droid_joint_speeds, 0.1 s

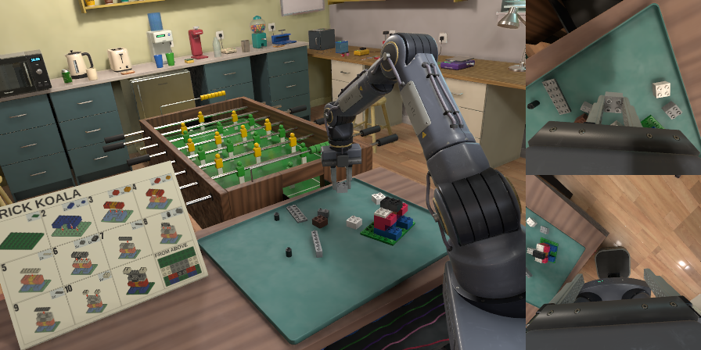R joints 91 -42 96 82 21 95 8, 375 -34 380, 0 0 -100, 0 -100 0, 110. L joints 8 45 -39 75 12 55 -27, 495 483 77, 0 0 -100, 24 -97 0, 30. Torso joints 571. Base. Camera -637 341 642, 86 29 -41, 28 -96 -10

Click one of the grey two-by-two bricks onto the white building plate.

[0.00, 0.00, 0.00, 0.00, 0.00, 0.00, 0.00, 0.00, -0.27, -0.40, 0.08, 0.56, -0.27, -0.18, -0.43, 1.00, 0.000, 0.000, 0.000, 0.00]
